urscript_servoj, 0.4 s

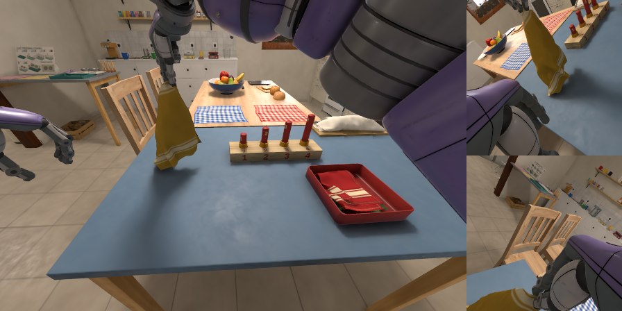R joints 152 -2 -81 49 -95 67 -157, 678 133 268, 15 9 -98, 83 52 17, 0, tips 13 34 126, 23 45 124, 5 47 125, -10 43 56. L joints 142 85 -77 110 102 -76 -2, 493 339 148, 0 -1 -100, -87 50 0, 40, tips 15 -19 124, 21 -74 125, 4 -74 125, -12 -74 122. Torso joints 202. Base. Camera 234 -4 338, 82 -4 -57, -5 -100 0
servoj([2.6616, -0.0282, -1.4121, 0.8620, -1.6655, 1.1739, -2.7345]) # right
rq_move(255) # right
set_thumb([0.013, 0.034, 0.126]) # right
set_index([0.023, 0.045, 0.124]) # right
set_middle([0.005, 0.047, 0.125]) # right
set_ring([-0.010, 0.043, 0.056]) # right
servoj([2.4761, 1.4831, -1.3520, 1.9249, 1.7773, -1.3193, -0.0349]) # left
rq_move(149) # left
set_thumb([0.015, -0.019, 0.124]) # left
set_index([0.021, -0.074, 0.125]) # left
set_middle([0.004, -0.074, 0.125]) # left
set_ring([-0.012, -0.074, 0.122]) # left
set_torso([0.202])
set_base([0.000, 0.000, 0.0000])

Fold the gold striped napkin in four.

servoj([2.5977, 0.1030, -1.4313, 1.1931, -1.7403, 1.1745, -2.5551]) # right
set_thumb([0.017, 0.058, 0.117]) # right
set_index([0.020, 0.039, 0.121]) # right
set_middle([0.005, 0.038, 0.120]) # right
set_ring([-0.010, 0.042, 0.056]) # right
servoj([2.4783, 1.4823, -1.3503, 1.9241, 1.7778, -1.3223, -0.0341]) # left
rq_move(150) # left
set_thumb([0.015, -0.020, 0.124]) # left
set_torso([0.201])
